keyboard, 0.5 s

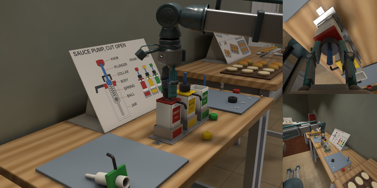R 84 269 907, 0 100 0, -37 0 93, 37. Base. Camera 425, 0 29 96, 100 1 0

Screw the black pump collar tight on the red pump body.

> q6 z15
